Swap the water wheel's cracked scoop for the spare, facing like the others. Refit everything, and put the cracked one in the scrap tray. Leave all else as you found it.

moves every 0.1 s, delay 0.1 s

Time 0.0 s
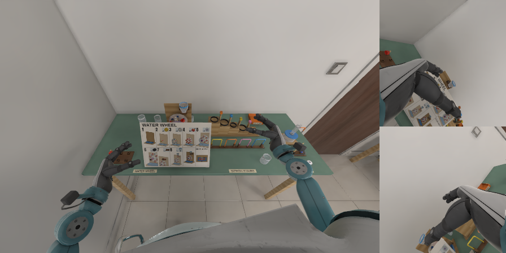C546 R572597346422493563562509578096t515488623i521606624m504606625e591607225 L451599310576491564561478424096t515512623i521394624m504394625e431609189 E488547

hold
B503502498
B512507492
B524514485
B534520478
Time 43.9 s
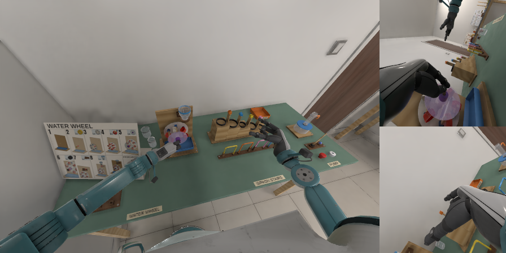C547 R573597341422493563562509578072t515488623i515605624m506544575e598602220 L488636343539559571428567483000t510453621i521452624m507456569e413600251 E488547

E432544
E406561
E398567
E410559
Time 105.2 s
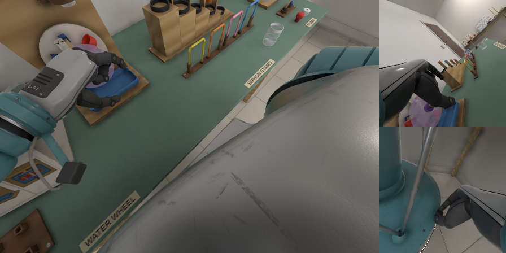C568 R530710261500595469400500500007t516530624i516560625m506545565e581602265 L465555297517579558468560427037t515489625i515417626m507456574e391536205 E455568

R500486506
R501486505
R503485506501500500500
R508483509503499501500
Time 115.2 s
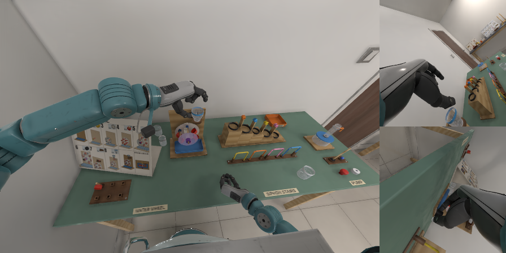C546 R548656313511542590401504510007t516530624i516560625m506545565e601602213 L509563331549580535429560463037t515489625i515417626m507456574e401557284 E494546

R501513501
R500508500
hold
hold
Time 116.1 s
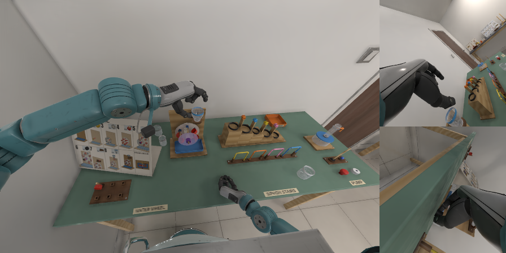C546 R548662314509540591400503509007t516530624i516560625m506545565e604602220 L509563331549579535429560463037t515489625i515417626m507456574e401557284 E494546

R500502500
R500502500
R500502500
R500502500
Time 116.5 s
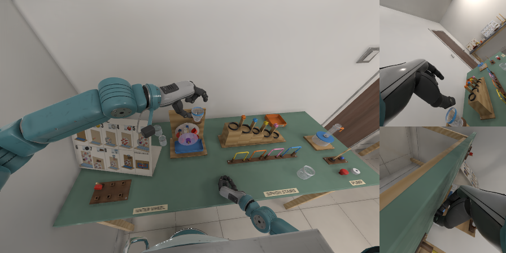C546 R548663314509540591400503509007t516530624i516560625m506545565e605602221 L509563331549579535429560463037t515489625i515417626m507456574e401557284 E494546

hold
R500501500
hold
hold
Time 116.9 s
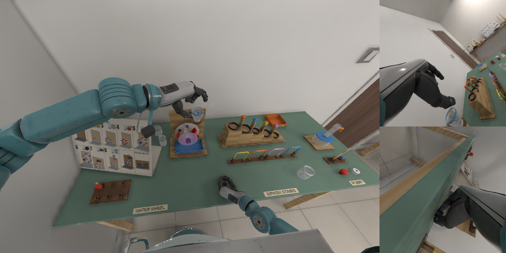C546 R548664314509540591400503509007t516530624i516560625m506545565e605602222 L509563331549579535429560463037t515489625i515417626m507456574e401557284 E494546

hold
R500500500t500504499i500497499 L493508502500497498500
R500501500t501500500i500499500 L485518505499494496500
Rt500499500i500501500 L477527507499492494500
Rt500498500i500501500 L472531509499490494500
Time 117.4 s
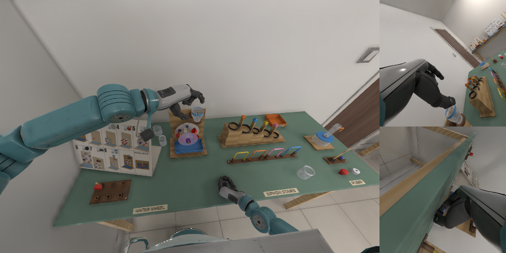C546 R548664314509540591400503509008t516530625i516560626m506545565e605602222 L505567333550578537433562460037t515489625i515417626m507456574e399562281 E494546

Rt500498500i500502500 L469535510499490495500
Rt500497500i500503500 L467536511499490496500
Rt500493500i500510500m500500502 L466536508497490496500
Rt499488500i499514500m500499506 L466536504496491496500
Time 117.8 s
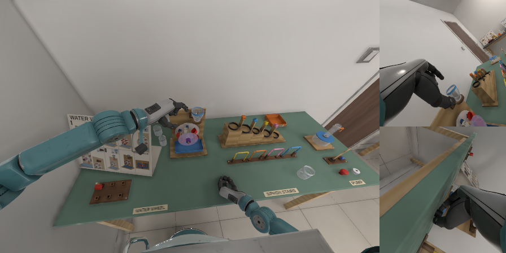C546 R548664314509540591400503509012t516527625i516562626m506545565e605602222 L492581337550575543445566450037t515489625i515417626m507456574e393574269 E494546

Rt499484500i499517500m500499506 L469532500496493496500
R500498499t499489500i499513500m500500505 L473528498495494496500
R500491496m500500504 L480521498496496497500
R499484494500500501500 L487514498497497498500
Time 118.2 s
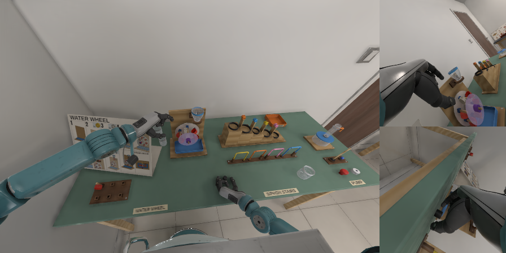C546 R548664314509540591400503509036t515512625i515581626m506544571e605602222 L479595338550575544455566439037t515489625i515417626m507456574e388580256 E494546

R497478493500499503500 L493506498
R495476495499498505500m500500501 L498502499
R492481501498496510500
R489487508498495515500
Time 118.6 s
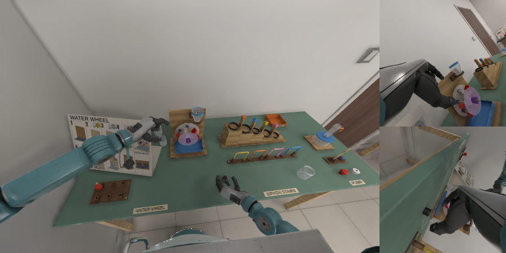C546 R547655311506541591400499507038t515510625i515583626m506544574e606599216 L475599337551575543458565437037t515489625i515417626m507456574e386581253 E494546

R488491514497494516500e530484558
R486492518496493517500e522485561 L500500500500500499500
R483489524495492516500
R477485529494491516500 L500500500500500500500
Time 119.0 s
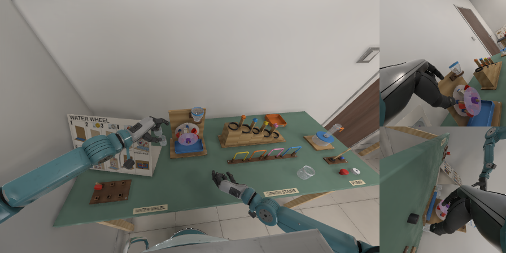C546 R540650316488545589403476499039t515510625i515583626m506544574e617594237 L475599337551575543458565437037t515489625i515417626m507456574e386581253 E494546

R472481534493491515500
R468478537492491515500
R465476537490492515500
R465476535489492514500
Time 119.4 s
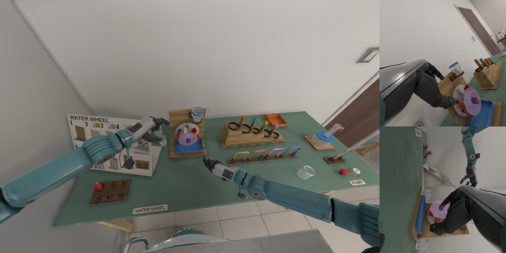C546 R528643330467548581412454491039t515510625i515583626m506544574e615591259 L475599337551575543458565437037t515489625i515417626m507456574e387581253 E494546

R466477531489493512500
R468480526490494510500
R475485519492495508500
R483489513495497505500
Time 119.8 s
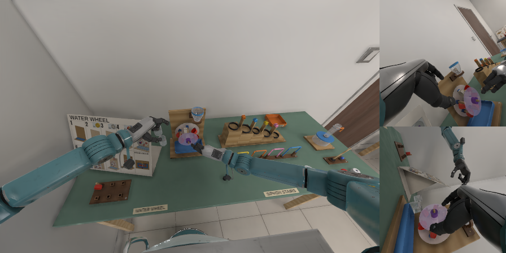C546 R512634343450552569423437491039t515510625i515583626m506544574e606587277 L475599337551575543458565437037t515489625i515417626m507456574e387581253 E494546

R492494506
R498498502499500501500
hold
hold
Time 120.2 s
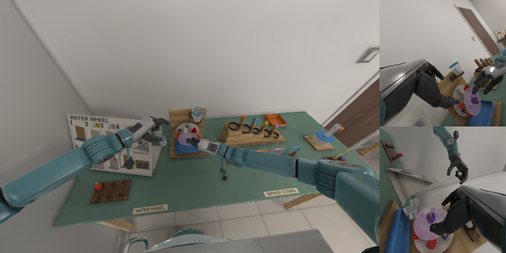C546 R508631346445553565426433492039t515510625i515583626m506544574e603586282 L475599337551575543458565437037t515489625i515417626m507456574e387581253 E494546

hold
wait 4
R496504504t500501500i500499500
R492508508t500504500i500496500
R490509511
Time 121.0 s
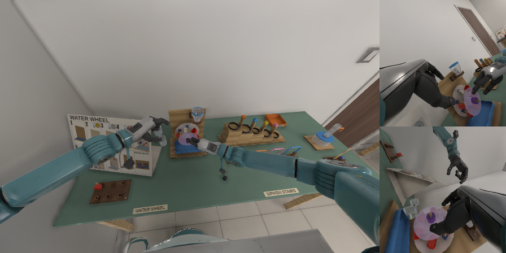C546 R507631347445553565426433492038t515510625i515583626m506544574e602586283 L475599337551575543458565437037t515489625i515417626m507456574e387581253 E494546

R491509511t500504500i500496500
R492509510t500503500i500495500
R493507508t500503500i500495500
R495504505t500504500i500494500
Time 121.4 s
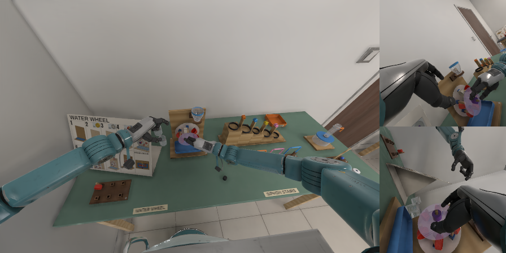C546 R503635351445553565426433492031t515515625i515578626m506544574e595588286 L475599337551575543458565437037t515489625i515417626m507456574e387581253 E494546

Rt500504500i500494500
Rt500505500i500494500
Rt500505500i500493500
Rt500505500i500493500
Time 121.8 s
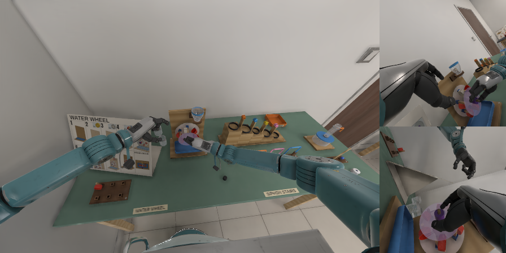C546 R502636353445553565426433492023t515519625i515571626m506544574e593588287 L475599337551575543458565437037t515489625i515417626m507456574e387581253 E494546

Rt500505500i500493500
Rt500505500i501493500
Rt500506500i500498500
Rt500506499i500499499
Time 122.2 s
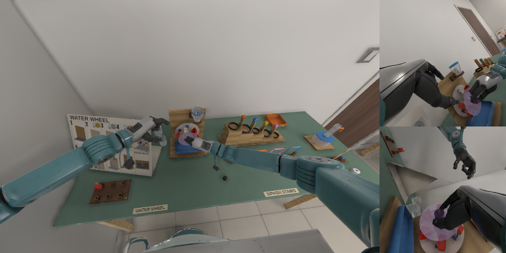C546 R502636353445553565426433492014t515525625i515564626m506544574e593588287 L475599337551574543458565437037t515489625i515417626m507456574e387581253 E494546

Rt500506498i501491497
Rt501511497i503484496m500500497
Rt501515496i503479494
Rt501516496i503481494m500500497
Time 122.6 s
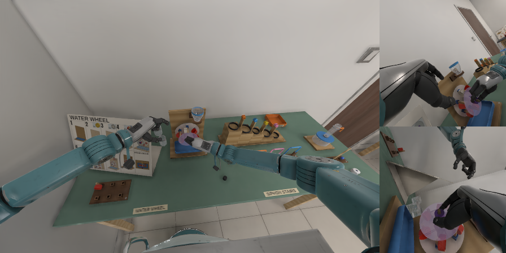C546 R502636353445553565426433492011t515527624i515563626m506544573e593588287 L475599337551575543458565437037t515489625i515417626m507456574e387581253 E494546

R501500499m500500497
R502500494m500500497
R502501488t501516495m500500497
R503501485
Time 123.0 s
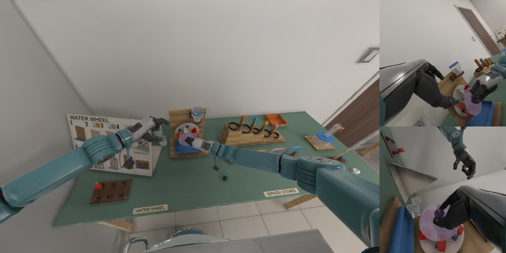C546 R502636352445553565426433492011t515527625i516562626m506544569e594588286 L475599337551575543458565437037t515489625i515417626m507456574e387581253 E494546

R503500484m500500497e509500493
R503500484e509500493
R502501484e509502491 L501502501
R502500484497500501500t502516496m500500497e509502491 L505510505499497498500
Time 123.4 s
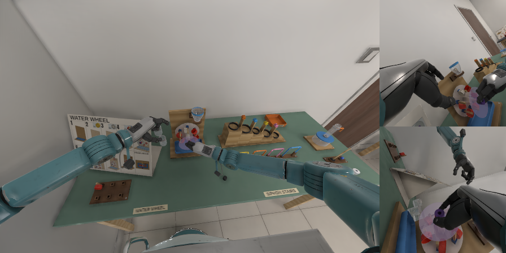C546 R503637345445553565426433492011t515527624i516562626m507544566e598589283 L475599337551574543458565437037t515489625i515417626m507456574e387581253 E494546

R503499485492500501500e510499492 L508520511497493496500
R504500487487500502500 L513530517496489494500
R505501491484500503500 L516537521496486492500
R505502494483500503500 L517541523495484492500
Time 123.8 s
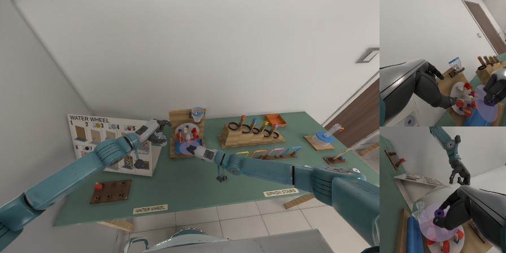C546 R504637339445559559427432500011t516527624i516561626m507544563e602589279 L479607342551573545468565431037t515489625i515417626m507456574e396592252 E494546

R506502495482500503500 L517541523495484492500
R505501497481500503500 L515534522496488494500
R505501497481501502500 L512525521498493497500
R505502497482502502500 L507516518499496499500
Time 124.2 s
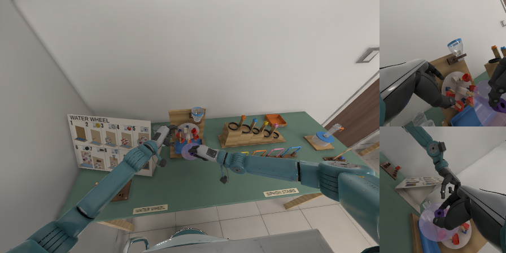C546 R506638336442570542430431519011t516527624i516561626m507544563e604584282 L486623352550571550490562422037t515489625i515417626m507456574e419608249 E494546

R505502497482503502500 L504509514
R506502497482503501500 L503505512
R506502497482504501500 L503504511
R505503496482505501500 L502503506
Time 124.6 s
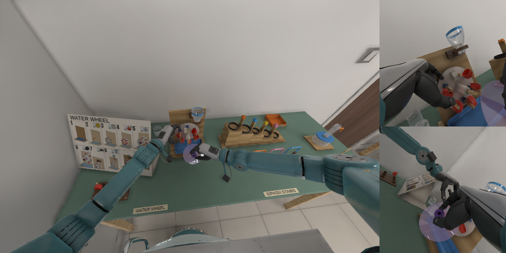C546 R509639334442578523433437540011t516527624i516561626m507544563e606580284 L488628359549571551494561421037t515489625i515417626m507456574e426608253 E494546

R505504495482506500500
R506503496483506499500
R506503496483506499500
R506503497483507499500
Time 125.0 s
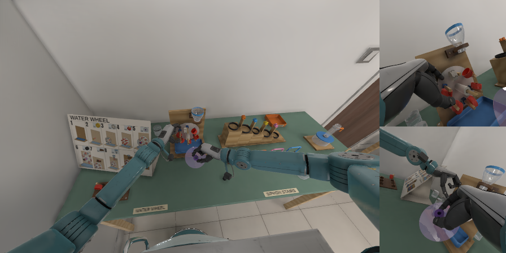C546 R511641332442581509437449558011t516527624i516561626m507544563e608578284 L489629360549571551494561421037t515489625i515418626m507456574e427608254 E494546

R505504496483508499500
R506505496483508499500
R507505496484509499500
R507505496485510500500
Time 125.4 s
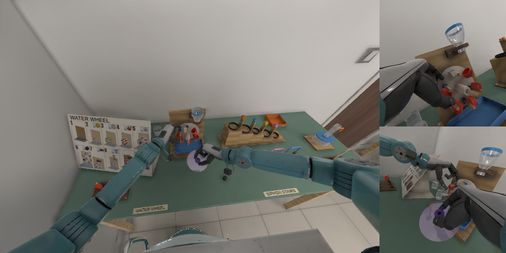C546 R514643329444582492445470578011t516527624i516561626m507544563e610581280 L489629360549571551494561421037t515489625i515418626m507456574e427608254 E494546

R507506494485511500500 Li500499499
R507507494487512501500 Li500498499
R508508493489514501500
R508509493491516502500
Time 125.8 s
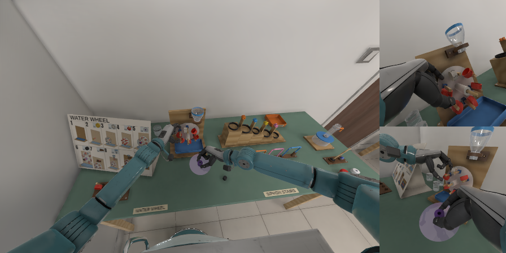C546 R517645326441579483459489590011t516527624i516561626m507544563e610587272 L488629360549571551494561421037t515489625i515418625m507456574e427608254 E494546

R507510493493517503500
R506511492495517503500
R506510492497518503500 Li500499501
R507511492499519503500t503517495i502483494m500501500
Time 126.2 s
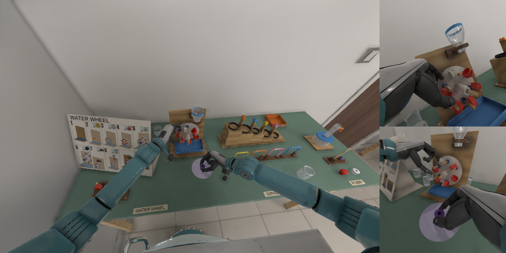C546 R520649323435575489482499598011t516527624i516561626m507544563e609597258 L488629360549571551494561421037t515489625i515418625m507456574e427608254 E494546

R506513492500518503500
R505515493500517503500
R504516493500515503500
R503517495501511502500
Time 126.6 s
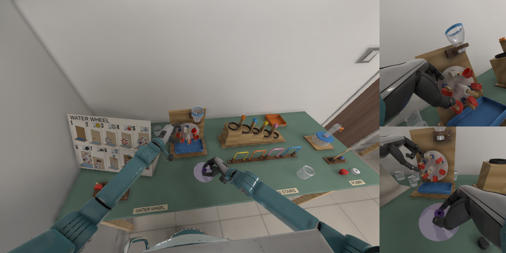C546 R523654321431572506509500600011t517527624i515561626m507545563e600606239 L488629360549571551494561421037t515489625i515418626m507456574e427608254 E494546

R501517497501506501500t500516496
R500515499500502500500 L500500501
R500512500
R499507500
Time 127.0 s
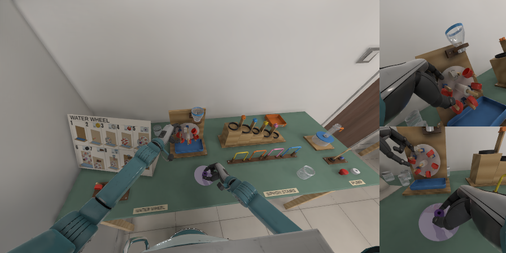C546 R524662319430570514520500598012t517527624i515561626m507545563e593610231 L488629360549571551494561421037t515489625i515418626m507456574e427608254 E494546

hold
hold
hold
R500501500t500509498i501491497
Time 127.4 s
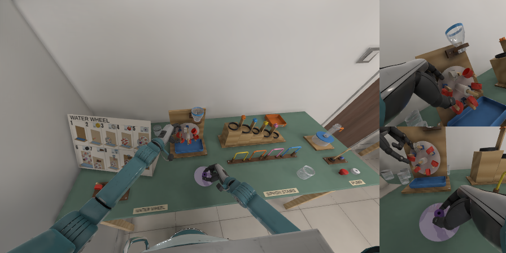C546 R523663319431571514520500598012t517526624i515561626m507545563e592610231 L488629360549571551494561421037t515489625i515418626m507456574e427608254 E494546

Rt499500500i500499500 Li500498499
R500501501t500499500i500501500
Rt500499500i500502500
Rt501499500i500502500
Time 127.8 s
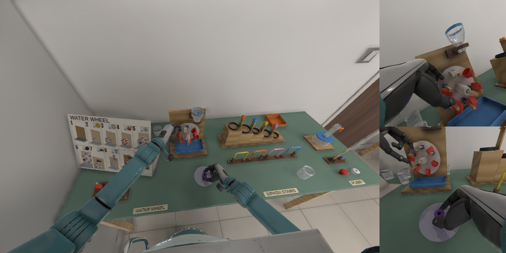C546 R523664320431571514520500598015t516524625i515562626m507545563e592610231 L488629360549571551494561421037t515489625i515418625m507456574e427608254 E494546

Rt500498500i499503500
Rt500492499i500512499m500498503
R500500500t499492500i500514499m500499503
Rt499496500i500513499m500499507 Li499498501
R501499500t499501500i500503500m500499507
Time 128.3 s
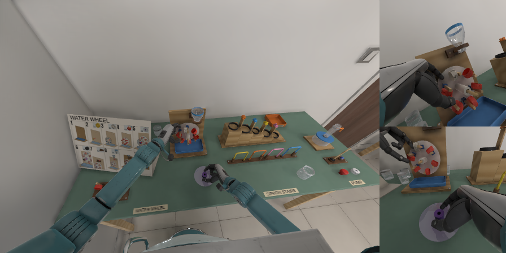C546 R523664320431571514520500598025t516518624i515573625m507544565e592610232 L488629360549571551494561421037t515489625i515418625m507456574e427608254 E494546

R506493499t499503500i500498501m500500506
R512487498i500496501m500500504
R515481501500497500500
R515477508499492499500
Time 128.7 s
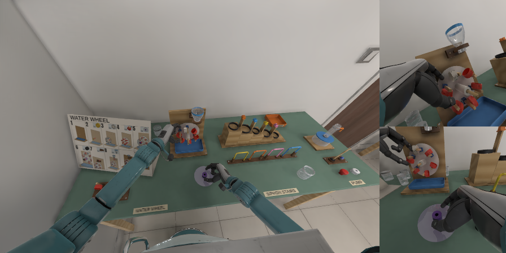C546 R526661319431571514520500598025t515519624i515575626m507543573e595609231 L488629360549571551494561421037t515489625i515418626m507456574e427608254 E494546

R510476517499487499500
R505476523499483499500
R502477525501482499500
R501479525505483500500
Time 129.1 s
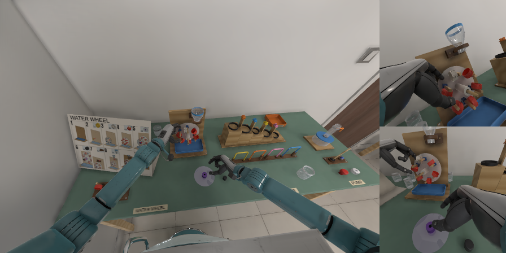C546 R530650325430572501502500600024t515520625i515574626m507543574e610598248 L488629360549571551494561421037t515489625i515418626m507456574e427608254 E494546

R500482521511486502500 Li500497500
R501485517515490504500 Li500497499
R500488512517493505500
R499490509517495505500
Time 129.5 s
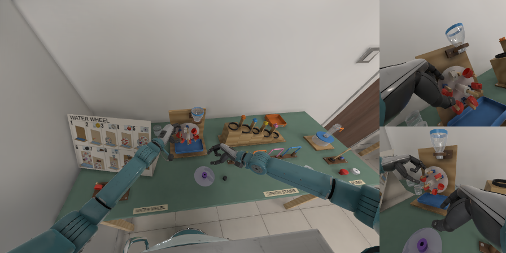C546 R530643333429570497482486597024t515520625i515574626m507543574e617585266 L488629360549571551494561421037t515489625i515418626m507456574e427608254 E494546

R497493506518496506500 Li500497500
R497494506518498506500
R494493506518499505500
R491491506519501504500 Li499497500
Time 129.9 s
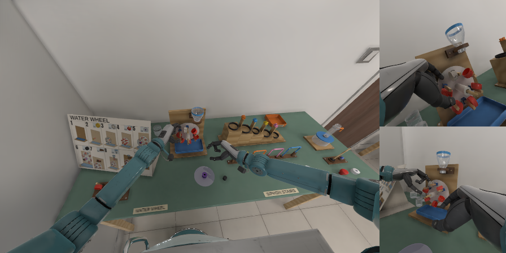C546 R529639337423563511479459589024t515520625i515574626m507543574e616584268 L488629360549571551494561421037t515489625i515418625m507456574e427608254 E494546

R488490507519503503500
R486490509518505501500
R482489510518507500500
R480488511517508499500
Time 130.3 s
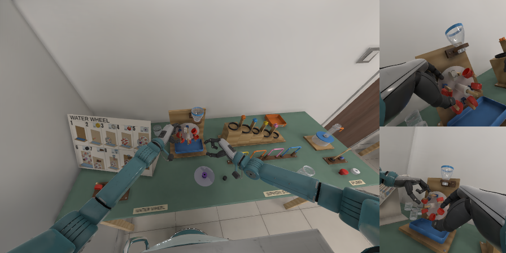C546 R524634341422554530484435574024t515520625i515574626m507543574e610592264 L488629360549571551494561421037t515489625i515417625m507456574e427608254 E494546

R478487511516510498500 Li500497501
R476486512516511497500
R475486512515512496500
R476487512514512496500 Li499497500
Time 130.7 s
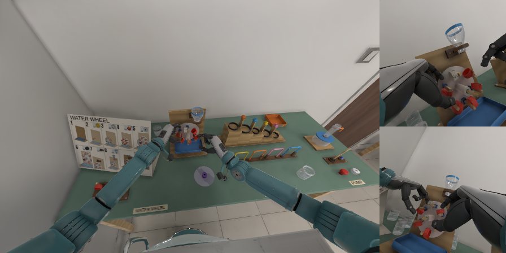C546 R515628347429546553491419558024t515520625i515574626m507543574e598604259 L488629360549571551494561421037t515489625i515418626m507456574e427608254 E494546

R478489510512511497500
R481491509509509497500
R486493506506507498500
R492496503504504499500
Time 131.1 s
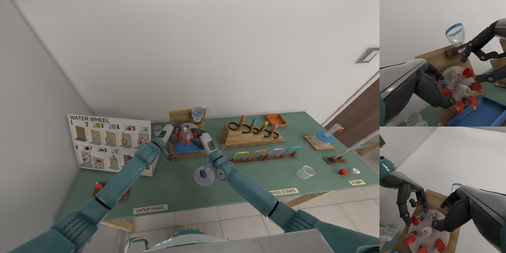C546 R506623352441538571494410543024t515520625i515574626m507543574e581612255 L488629360549571551494561421037t515489625i515418626m507456574e427608254 E494546

R497498502502502499500 Li500497499
R499499501
hold
hold
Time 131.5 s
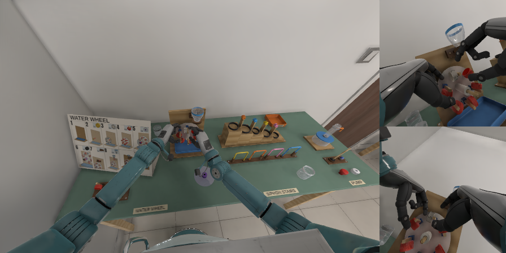C546 R504621353445536575495409540024t515520625i515574626m507543574e577613254 L488629360549571551494561421037t515489625i515418625m507456574e427608254 E494546

R496503506
R492505512
R490506514
R491505514499500501500
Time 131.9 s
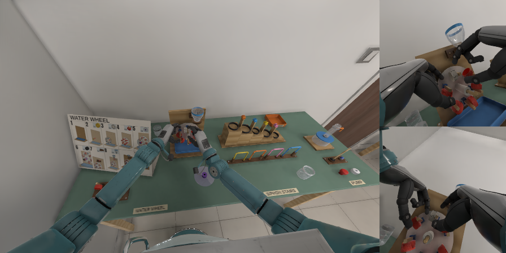C546 R502623357445536575495409540024t515520625i515574626m507543574e575612257 L488629360549571551494561421037t515489625i515418625m507456574e427608254 E494546

R492505513
R493504511
R496503506 Li499497501
R499501502
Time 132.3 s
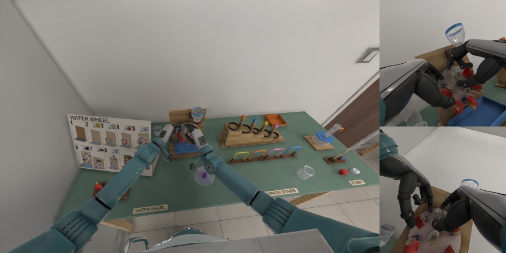C546 R499625362444536575495409541024t515520625i515574626m507543574e571611263 L488629360549571551494561421037t515489625i515418625m507456574e427608254 E494546

hold
Li500497500
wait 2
R500501501
hold
Li500497499
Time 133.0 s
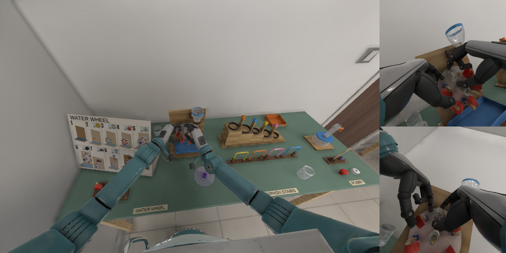C546 R498625362444536575495409541024t515520625i515574626m507543574e570611264 L488629360549571551494561421037t515489625i515418626m507456574e427608254 E494546

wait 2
Li499497500
Rt500505500i500494500
hold
Rt500505500i500493500
